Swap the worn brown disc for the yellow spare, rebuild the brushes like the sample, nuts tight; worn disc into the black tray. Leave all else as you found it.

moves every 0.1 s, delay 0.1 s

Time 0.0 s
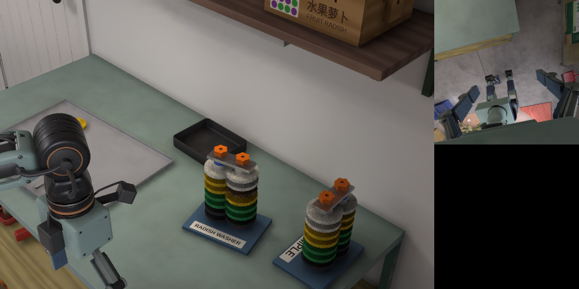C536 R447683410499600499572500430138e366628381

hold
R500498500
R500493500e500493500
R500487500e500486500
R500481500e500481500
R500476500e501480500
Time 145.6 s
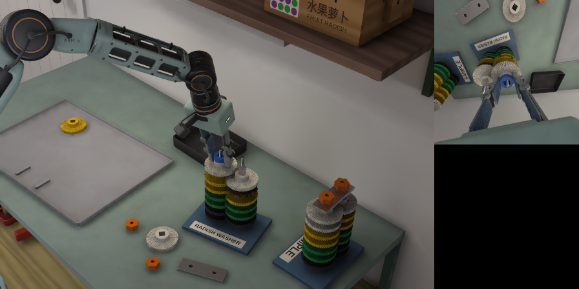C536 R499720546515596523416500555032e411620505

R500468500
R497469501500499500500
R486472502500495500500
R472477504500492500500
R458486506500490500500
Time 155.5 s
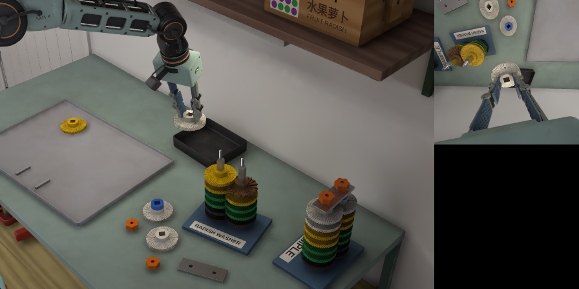C536 R479705570512596524409500542032e398616510

R484547515500497500500
R491553508500497500500
R497554503500498500500
R499554500501498500500
R500555499501497500500
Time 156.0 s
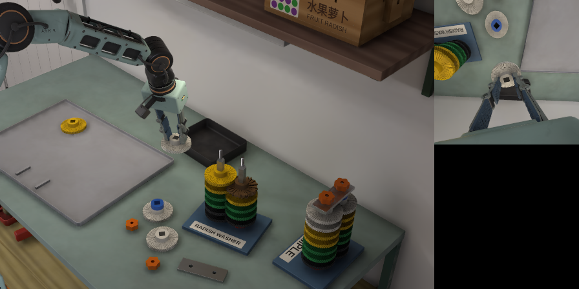C536 R470731578510596525407500537032e398624517

R501553499500497500500
R500551499500498500500
R500542500
R500531500
R500518500
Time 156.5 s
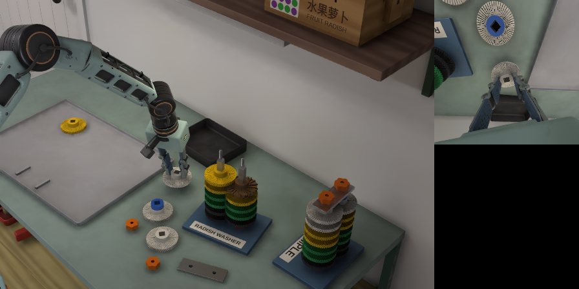C536 R470759578509596526406499533032e407637522

R500510500
R500504499
R500502500
R500501500
hold
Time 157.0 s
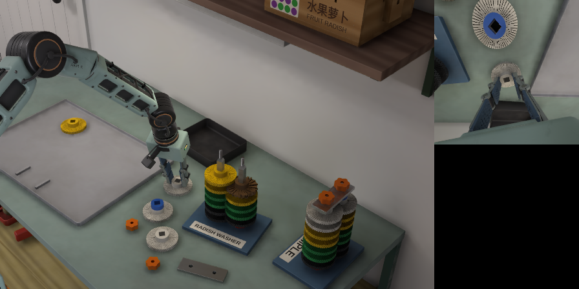C536 R470765578509596526406500533032e409640523

hold
hold
R500500500500500499513
hold
hold
hold
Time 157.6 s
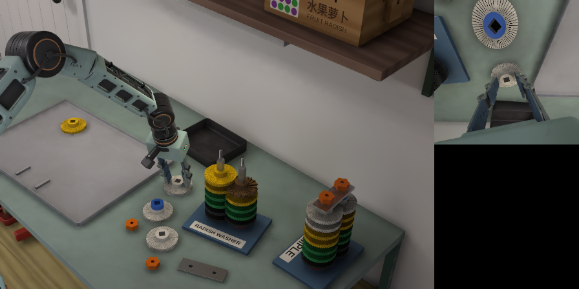C536 R470765578510596526406500533045e408640523

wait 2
R500491500
R500479500
R500464500500502500500
R500454500500503501500
R499448501500504501500
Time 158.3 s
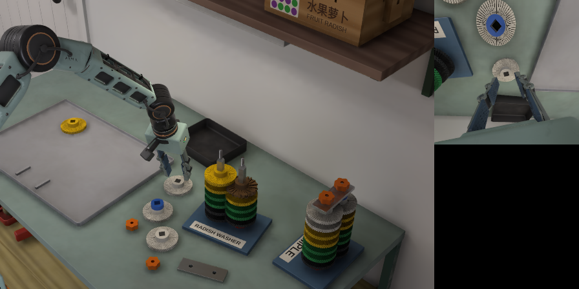C536 R470756578510596526406500534045e405635522

R500445501500504500500
R500445500499504500500
R501446499499504500500
R506446495500505500500
R511449489500505500500
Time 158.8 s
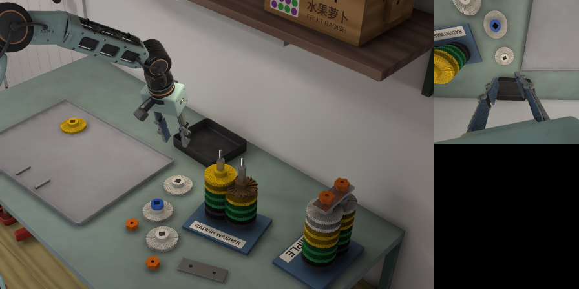C536 R470727578512596525409500541045e396622516

R519455481500504500500
R525464473500504501500
R532474466500504501500
R536484462500504500500
R537493461500504500500
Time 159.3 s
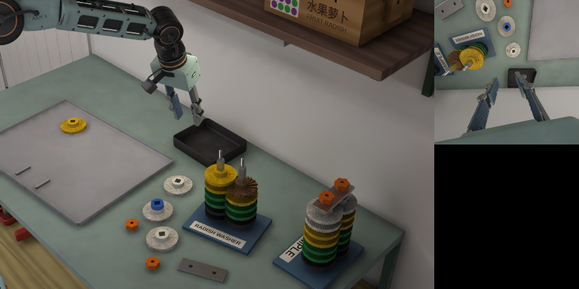C536 R481705566513596524413500549045e398615508

R535499462500504500500
R529506468500503500500
R521509478499502500500
R512510487
R505508495500501499500
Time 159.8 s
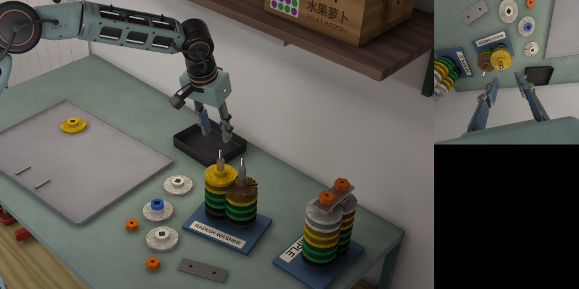C536 R498705548514596523416500554045e408616503

R501505498
R500502500
hold
hold
R500500500
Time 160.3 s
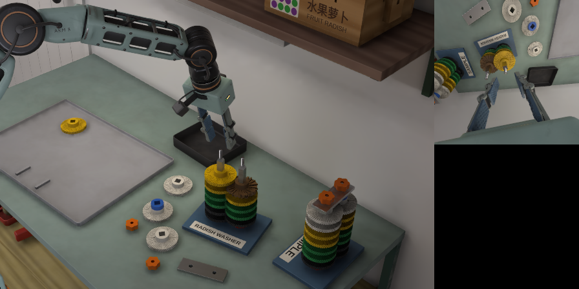C536 R499707546515596523416500555045e408617503

hold
hold
R500509499
R500518499
R500527500
R500532500
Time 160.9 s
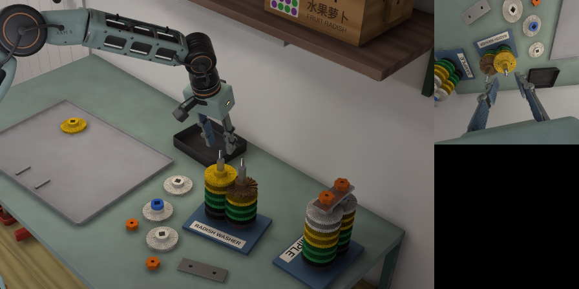C536 R499712546515596523416500555045e409618504

R500533500
R501531499
R500524500
R500516500
R500508499
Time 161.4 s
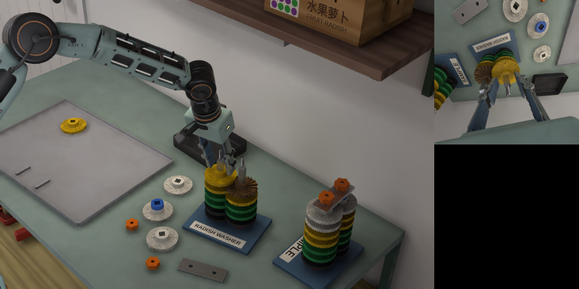C536 R499728546515596523416500555045e413623506

R500504499
hold
hold
R500500501500500500460
R500500501500500500460
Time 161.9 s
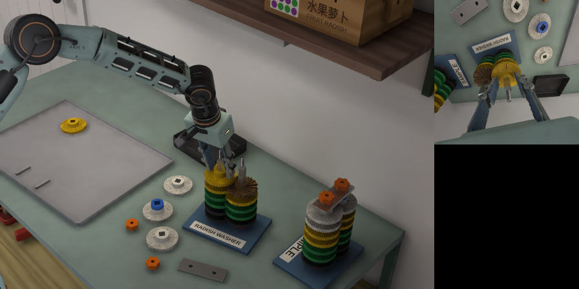C536 R499729546515596523416500555045e413624507

R500500500500500500460
R500499500500500500465
hold
hold
R500500500
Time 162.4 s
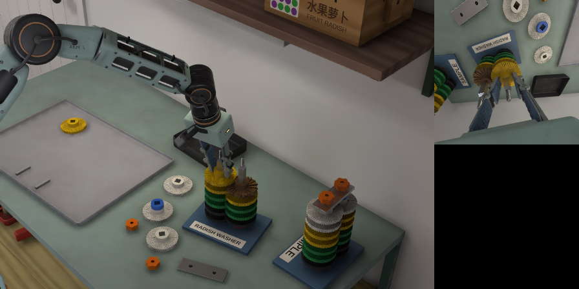C536 R499729546515596523416500555032e413624507

hold
hold
R500493500
R500485500
R500477500
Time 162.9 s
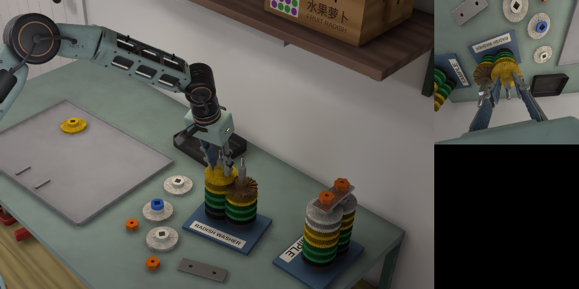C536 R499727546515596523416500555032e413623507

R500472500
R500469500
R500469500
R499470500
R500470498
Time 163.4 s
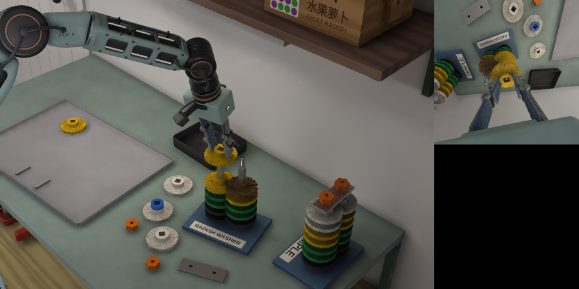C536 R499712546515596523416500555032e410618504

R504472487e497493493
R508476472
R511487459
R514495450
R514501448
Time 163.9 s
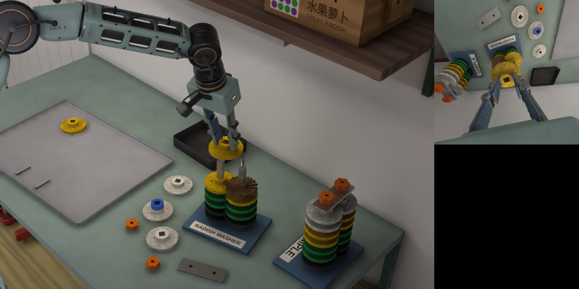C536 R503701533515596523416500555032e409613498

R515500447499500500500
R514500447
R514502448
R513507449
R514513450
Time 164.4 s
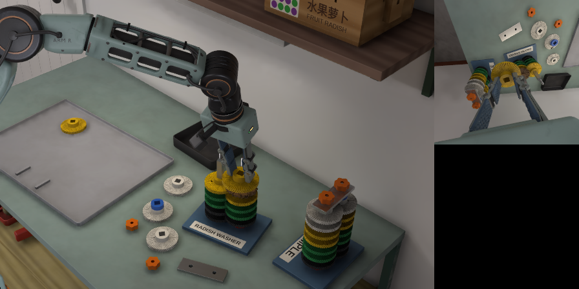C536 R510701505515596523416500555032e414611488

R512524454
R510534463
R507543473
R505548482
R503552490
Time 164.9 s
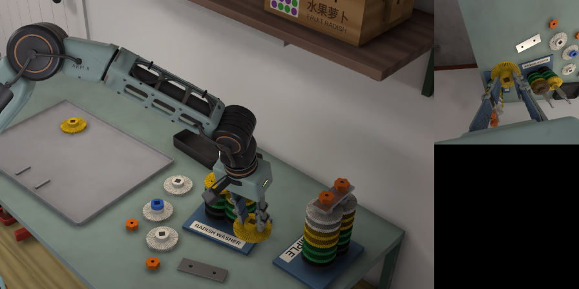C536 R516718485515596523416500555032e424616481

R501552496
R500553499
R499554499
R500552499499500500500e518526504
R500550500e518526503
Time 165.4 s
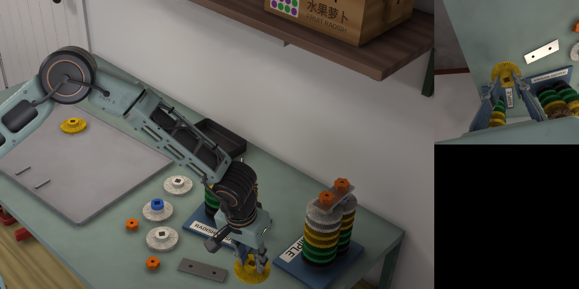C536 R516747483515596523416500554032e435627481

R500540501e514521501
R500528500e509515499
R499517499e506510499
R499509500e503505499
R500504500e501502499
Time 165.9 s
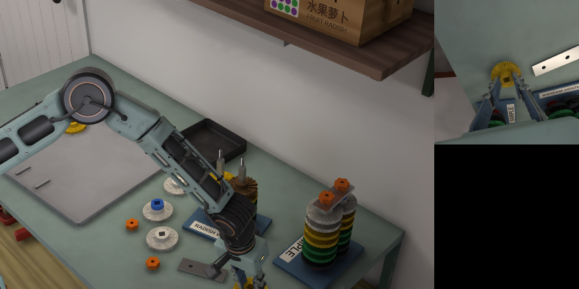C536 R516764483515596523416500554032e442638481

Re501501500
R500500500
R500500500
hold
hold
R500500500500500500513
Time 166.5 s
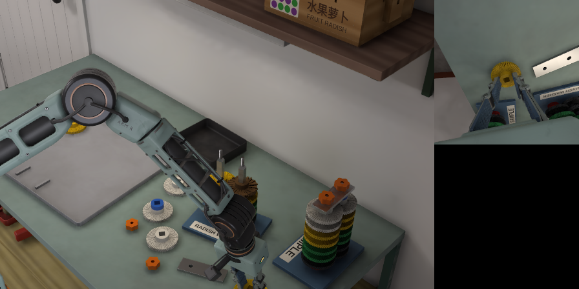C536 R516765483515596523416500554032e442638481

hold
hold
hold
hold
hold
R500491500
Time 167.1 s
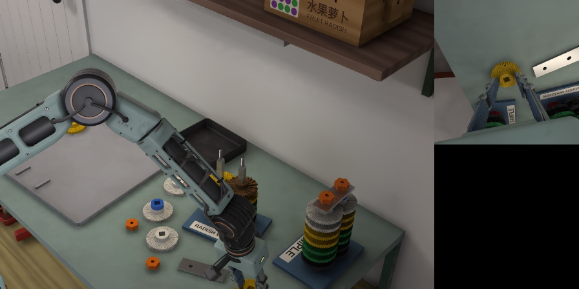C536 R516765483515596523416500554045e442638481

R500479500501500499500
R500464500502500498500
R500455500504499498500
R500448501505499498500
R501446500504499498500
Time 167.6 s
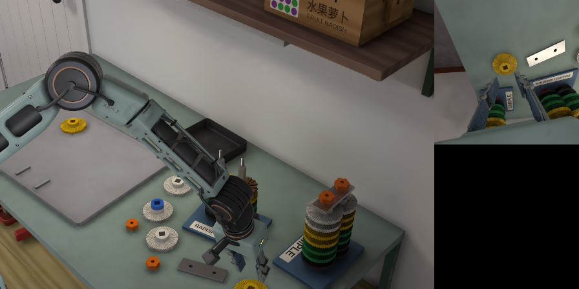C536 R516748483518595527416501554045e437629479

R500446502504499498500
R500445503505498498500
R499447508505498498500
R500448515505499497500
R498456528505499497500
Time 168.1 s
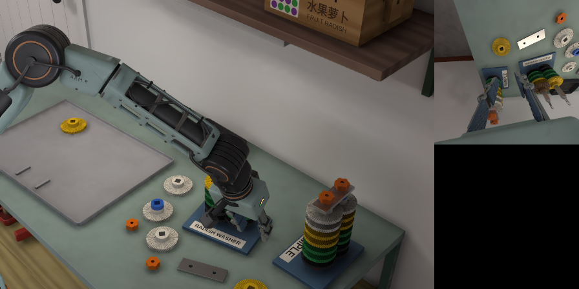C536 R516718486521591535415500552045e426614474

R497463537504499498500
R496473546504498498500
R496483552505499497500
R496493553505499497500
R496497555505499498500
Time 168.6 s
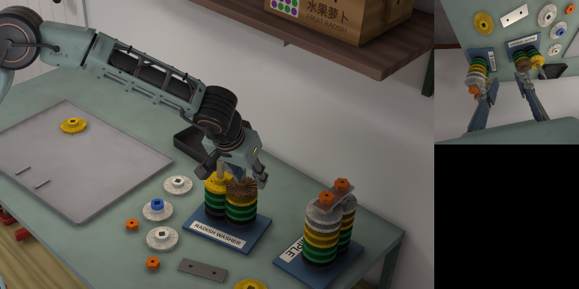C536 R514703508525587542414500551045e416608477

R496500556505499498500
R496502553505499497500
R496505544504499497500
R497509530
R499509516
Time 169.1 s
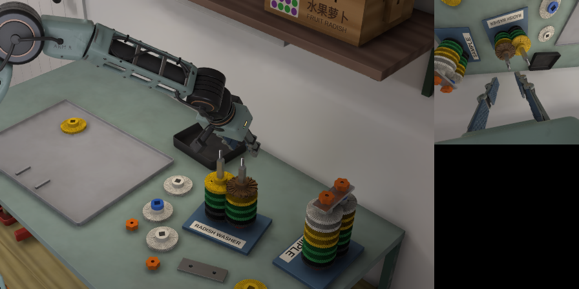C536 R512704535528583549413500549045e414609485

R500507506501500500500
R500505501
hold
hold
R500500500
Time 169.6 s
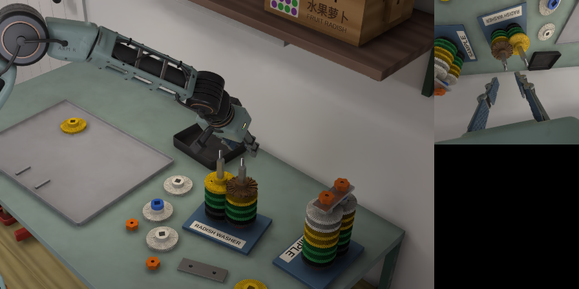C536 R512707538528582550413500549045e416611486

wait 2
R499507502
R498515503e503505505
R499523502e506508506
R500527500
R500531499
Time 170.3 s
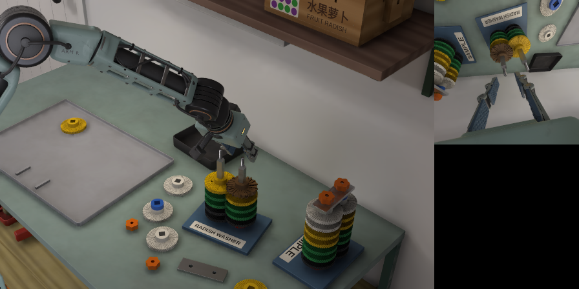C536 R511713539528582550413500549045e417613488

R500532499
R500530500
R500525500
R500519499
R500512499
